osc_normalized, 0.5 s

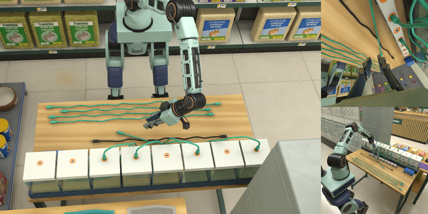R 558 21 905, -19 -58 -79, 92 -39 7, 24. Camera 1407 -89 2280, -56 10 -82, 9 99 6

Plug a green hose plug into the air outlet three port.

[0.062, -0.257, -0.164, -0.119, 0.174, 0.116, 0.65]
